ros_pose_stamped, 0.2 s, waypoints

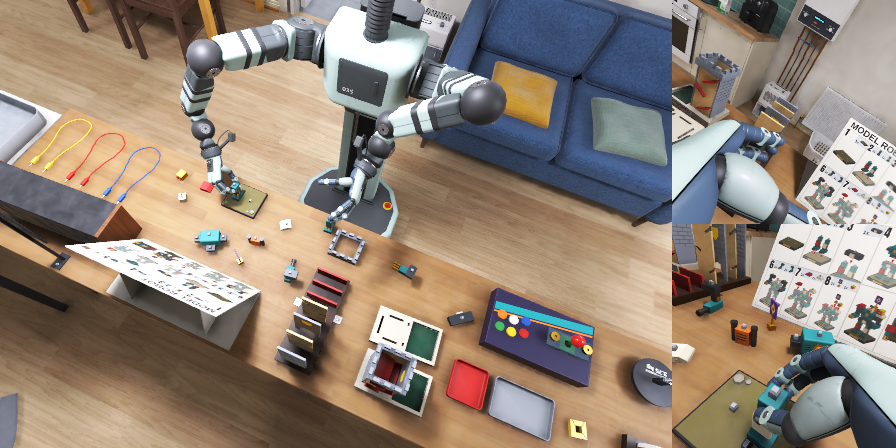R 447 -292 76, -8 61 -79, 99 10 -3, 16, tips 16 23 104, 21 53 105, 4 51 105, -8 36 47. L 493 47 308, 55 -78 -29, -76 -62 22, 81, tips 13 10 103, 18 -89 104, 3 -89 105, -11 -90 102. Base. Camera 959 208 1154, -43 -12 -89, -38 92 6
right_pose: {position: {x: 0.4466, y: -0.2921, z: 0.0756}, orientation: {x: -0.639, y: -0.697, z: -0.208, w: 0.249}}
right_gripper: {position: 0.0159}
right_thumb: {thumb_x: 0.0160, thumb_y: 0.0234, thumb_z: 0.1043}
right_index: {index_x: 0.0208, index_y: 0.0526, index_z: 0.1046}
right_middle: {middle_x: 0.0041, middle_y: 0.0513, middle_z: 0.1046}
right_ring: {ring_x: -0.0083, ring_y: 0.0364, ring_z: 0.0471}
left_pose: {position: {x: 0.4932, y: 0.0472, z: 0.3079}, orientation: {x: 0.752, y: -0.285, z: 0.492, w: 0.333}}
left_gripper: {position: 0.0806}
left_thumb: {thumb_x: 0.0126, thumb_y: 0.0103, thumb_z: 0.1033}
left_index: {index_x: 0.0178, index_y: -0.0890, index_z: 0.1043}
left_middle: {middle_x: 0.0034, middle_y: -0.0895, middle_z: 0.1053}
left_ring: {ring_x: -0.0106, ring_y: -0.0901, ring_z: 0.1021}
base: {forward: 0.0000, left: 0.0000, turn_left: 0.000}

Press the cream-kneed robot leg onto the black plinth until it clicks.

right_pose: {position: {x: 0.4476, y: -0.2918, z: 0.0786}, orientation: {x: -0.639, y: -0.698, z: -0.209, w: 0.249}}
right_gripper: {position: 0.0013}
right_thumb: {thumb_x: 0.0173, thumb_y: 0.0547, thumb_z: 0.0901}
right_index: {index_x: 0.0180, index_y: 0.0377, index_z: 0.0988}
right_middle: {middle_x: 0.0042, middle_y: 0.0367, middle_z: 0.0975}
right_ring: {ring_x: -0.0083, ring_y: 0.0365, ring_z: 0.0472}
left_pose: {position: {x: 0.4929, y: 0.0472, z: 0.3081}, orientation: {x: 0.752, y: -0.285, z: 0.493, w: 0.333}}
base: {forward: 0.0000, left: -0.0001, turn_left: 0.000}
